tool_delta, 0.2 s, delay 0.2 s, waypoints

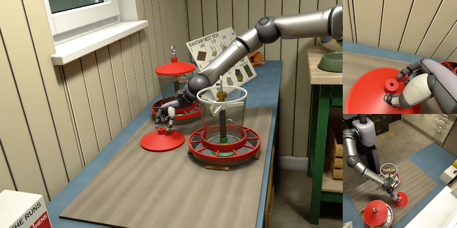R -82 507 1090, -37 85 -38, -72 0 69, 24, tips 13 14 105, 13 65 106, 6 37 62, -8 34 55. Base. Camera 569, -4 39 92, 100 10 0

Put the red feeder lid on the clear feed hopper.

R500501511500500500494t500504500i500495500m500500499r500500500 B499500500
